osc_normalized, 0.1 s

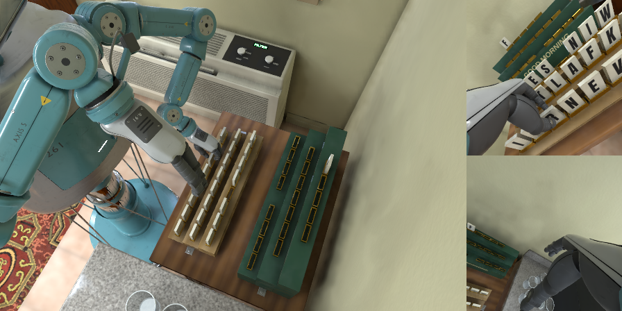R 466 38 636, 0 0 -100, 100 0 0, 96, tips 15 -12 123, 21 106 124, 4 106 125. L 294 289 58, 12 4 -99, -94 -32 -12, 9, tips 15 -30 124, 16 -64 125, 6 -43 74. Base. Camera 699 -92 1148, -28 35 -89, 80 60 -2

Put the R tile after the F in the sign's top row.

[0.000, 0.000, 0.000, 0.000, 0.000, 0.000, -1.00, 0.000, 0.000, 0.000, 0.000, 0.000, 0.000, 0.000, 0.000, 0.000, 0.000, 0.000, 0.000, 0.000, 0.000, 0.000, 0.95, 0.000, 0.000, 0.000, 0.000, 0.000, 0.000, 0.000, 0.000, 0.000, 0.000, 0.000, 0.000]
